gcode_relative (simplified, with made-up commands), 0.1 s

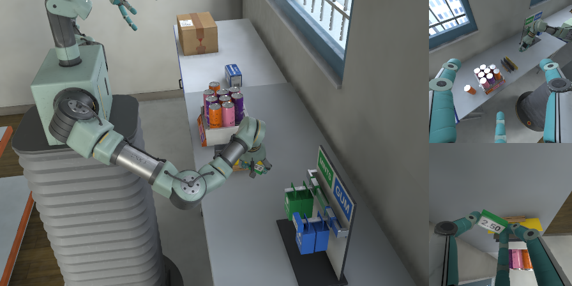R 572 -74 125, 10 44 -89, -79 58 20, 34, tips 0 -47 149, 6 12 147, -6 12 147. L 229 378 549, 70 -42 -58, -26 -90 34, 142, tips 0 82 147, 71 -41 147, -71 -41 147. Base. Camera 347 -1238 1047, 7 82 -57, 99 -11 -4

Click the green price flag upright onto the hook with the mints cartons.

T1 G91 G1 X0.8 Y-6.9 Z6.3 A2.2 B2.1 C-6.7 S19.0
